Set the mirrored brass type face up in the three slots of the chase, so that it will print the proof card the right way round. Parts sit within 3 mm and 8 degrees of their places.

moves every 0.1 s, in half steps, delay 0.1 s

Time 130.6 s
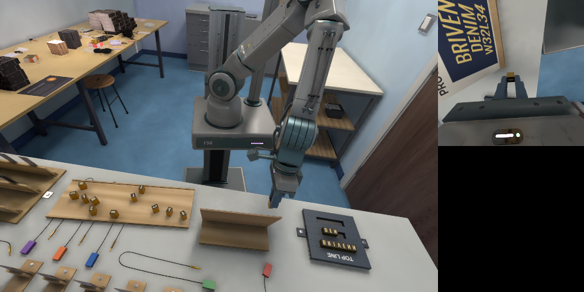C541 R550629334498599487510513599016e563510404

R634506462495504498500e568554513
R628508458496504500500
R621508458
R601510462497502499500
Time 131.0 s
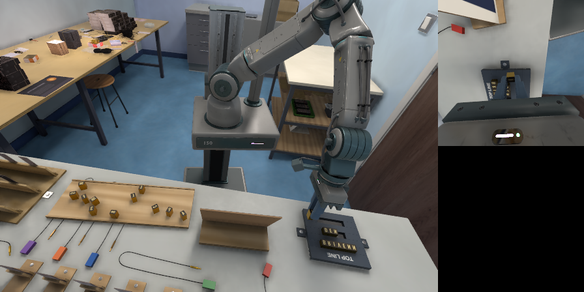C541 R577630327498599485514515598016e578521407

R580510469497502499500
R551508477
R532506484
R514502492
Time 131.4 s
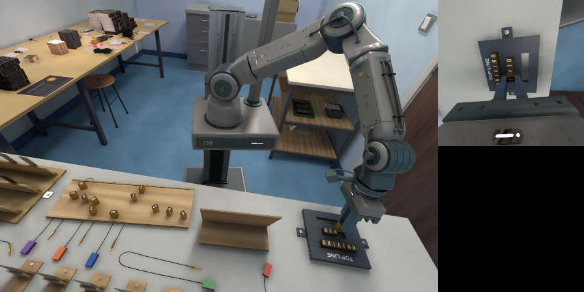C541 R594632320497599484515516598016e585530405

hold
hold
hold
hold
R497514499498500501500
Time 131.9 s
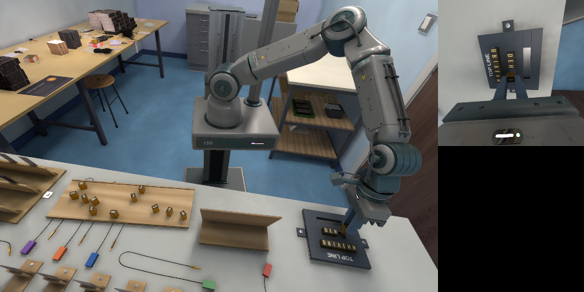C541 R596633319498599484515516598016e586532404

R497526499
R496528502
R498520501
R497510503
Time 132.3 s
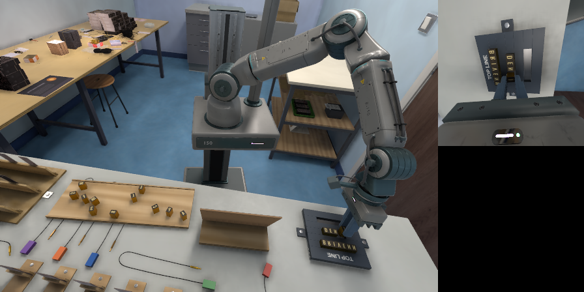C541 R595636319497599483515517597016e586533403

R498506505502502499500
R498504505510502498500
R496508502519500499500
R494514500525498498500
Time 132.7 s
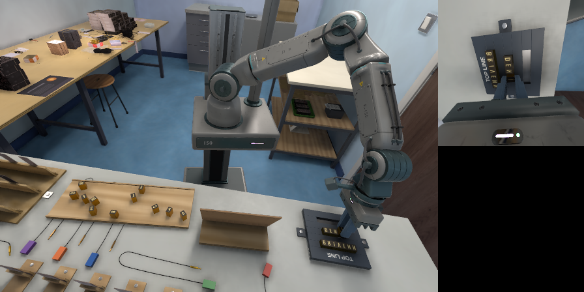C541 R595638320498599485516515598016e586534402

R495516498523500497500
R496512500514500498500
R496508500508500499500
hold
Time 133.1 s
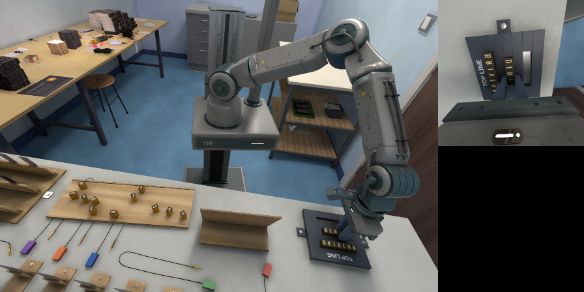C541 R595640319499600499516501599016e584537394

hold
R498502501500500500510
R498500501500500500509
R500498500
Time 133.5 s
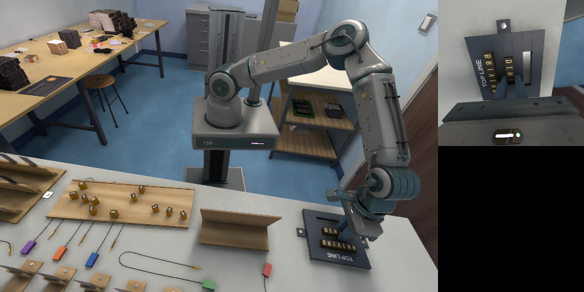C541 R594641319500600501516499599024e584537393

hold
hold
hold
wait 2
R500486500
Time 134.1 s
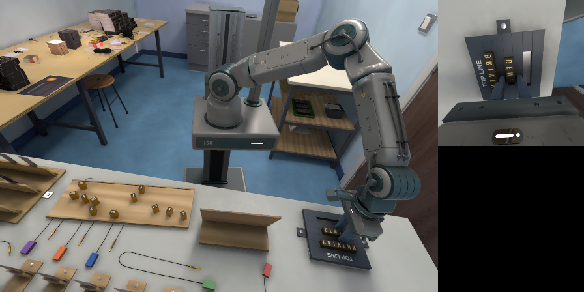C541 R594640319500600501516499599025e584537393

R496472502
R485472506500502500500e497484514
R469482513
R440488527500506500500
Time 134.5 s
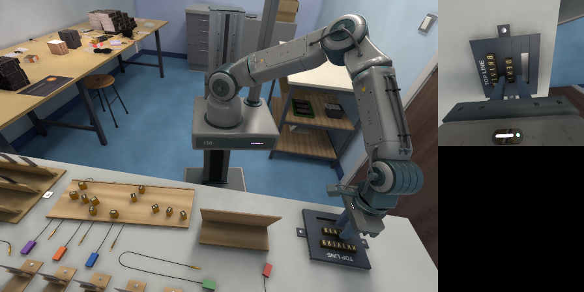C541 R592636320500600501516499599025e583535395

R408486538498508501500
R381486547500510500500
R372488547501510502500
R364490543501510502500
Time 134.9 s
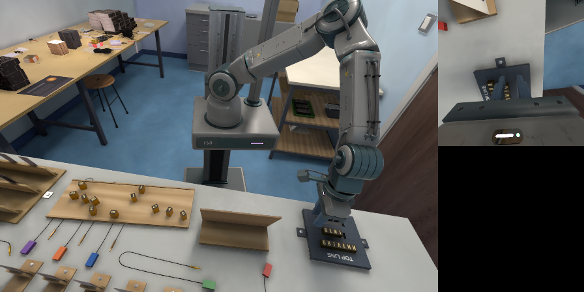C541 R574634328500600500522500598025e578525398

R362492538500510500500e449456497
R360494534500510500500
R358494529501510502500
R358494524501510502500
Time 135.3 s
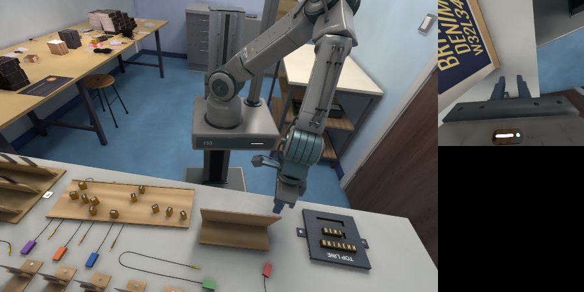C541 R546632335500600500528500596025e567516398

R357494521501512502500
R357496516500512500500
R356498514500510500500e438492454
R355498511500510500500
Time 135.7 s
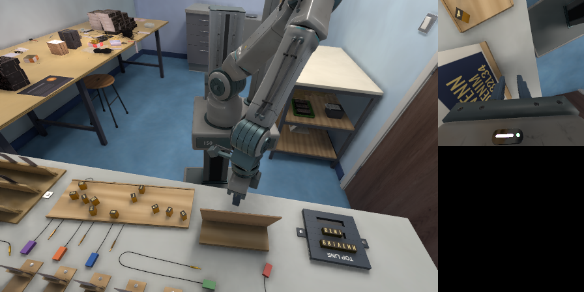C541 R521631339500600500535500594025e553510391

R356498508501510502500
R357498505501510502500
R356500503501510502500
R357502501501512502500
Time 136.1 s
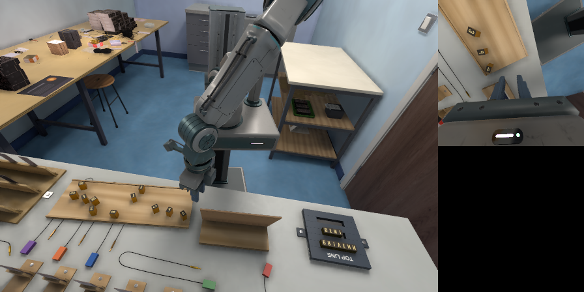C541 R489631341500600500542500591025e540510381

R357502499500512500500e423528441
R356502497500510500500
R356502497500510500500
R358504496501510502500
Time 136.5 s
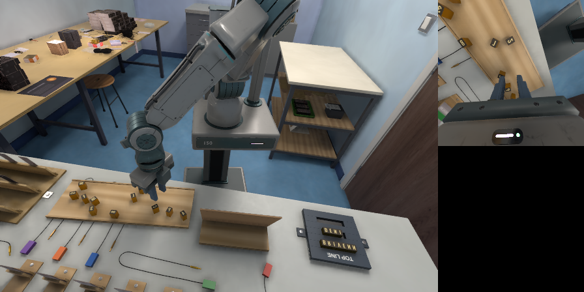C541 R460631340500600500549499587025e523516369

R360506497500510500500
R362506497498510501500
R367506497498510501500e409550469
R388508497499508503500
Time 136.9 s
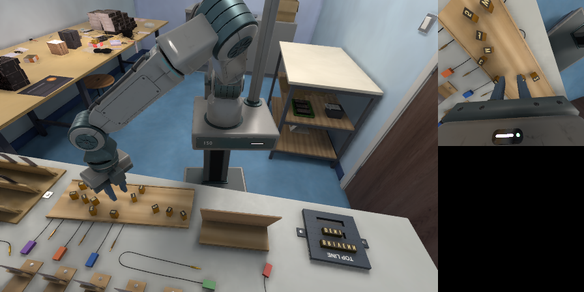C541 R432633339500600500555500583025e504524361

R412510497501508502500
R439510499
R461508501
hold
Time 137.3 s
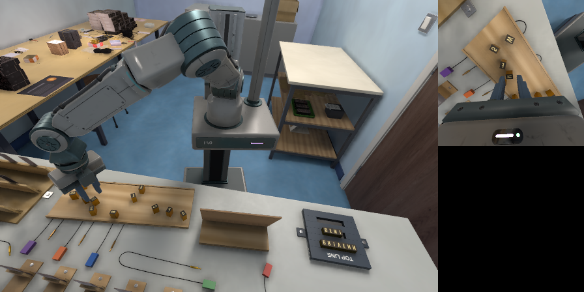C541 R415635339500600501559499581025e491532357

R496500500
hold
hold
hold
R503508501500502500500
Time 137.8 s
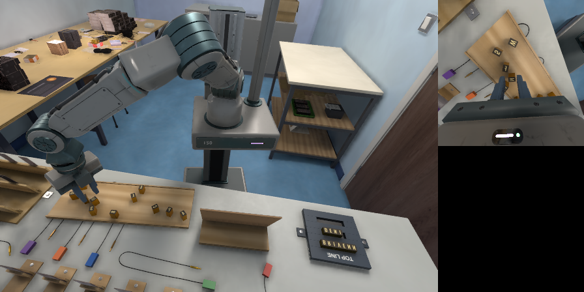C541 R414635339500600500559500581025e489533357

R503516501
R503522501500502500500
R502520499
R502518499
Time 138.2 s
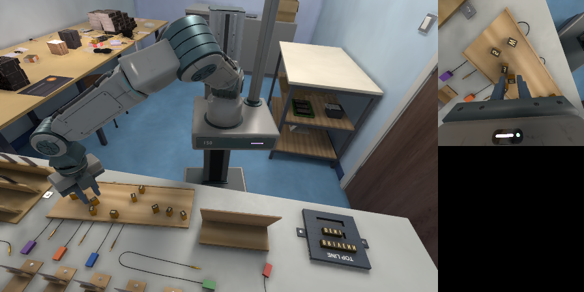C541 R415638339500600500560500580025e488534356

R500512500
hold
hold
R500500500500500500475
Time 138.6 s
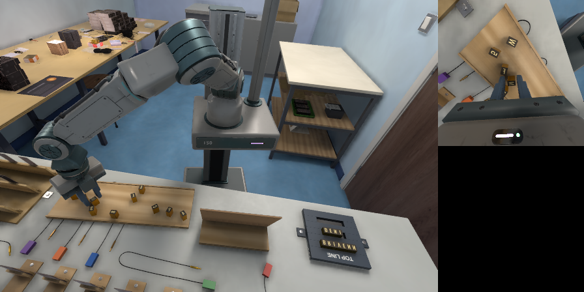C541 R415640339500600500560500580025e488536356

hold
hold
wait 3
R500490500
R500478500
